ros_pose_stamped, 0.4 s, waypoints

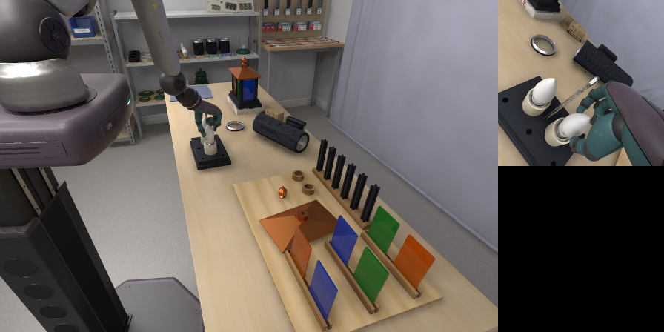R 296 409 125, 1 3 -100, 81 58 3, 22, tips 10 22 124, 19 73 125, 7 45 70, -10 42 61, -22 41 56. Base. Camera 367 -487 578, 7 82 -56, 100 -8 1
pose: {position: {x: 0.2958, y: 0.4090, z: 0.1246}, orientation: {x: 0.456, y: 0.890, z: 0.016, w: 0.000}}
gripper: {position: 0.0216}
thumb: {thumb_x: 0.0104, thumb_y: 0.0220, thumb_z: 0.1242}
index: {index_x: 0.0192, index_y: 0.0725, index_z: 0.1249}
middle: {middle_x: 0.0067, middle_y: 0.0447, middle_z: 0.0697}
ring: {ring_x: -0.0096, ring_y: 0.0423, ring_z: 0.0613}
little: {little_x: -0.0218, little_y: 0.0406, little_z: 0.0557}
base: {forward: 0.0000, left: 0.0000, turn_left: 0.000}

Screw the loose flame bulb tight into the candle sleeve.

pose: {position: {x: 0.2961, y: 0.4089, z: 0.1244}, orientation: {x: 0.456, y: 0.890, z: 0.016, w: 0.000}}
gripper: {position: 0.0028}
thumb: {thumb_x: -0.0014, thumb_y: 0.0358, thumb_z: 0.1246}
index: {index_x: 0.0305, index_y: 0.0587, index_z: 0.1251}
middle: {middle_x: 0.0067, middle_y: 0.0447, middle_z: 0.0689}
little: {little_x: -0.0210, little_y: 0.0408, little_z: 0.0550}
base: {forward: -0.0001, left: 0.0000, turn_left: 0.000}
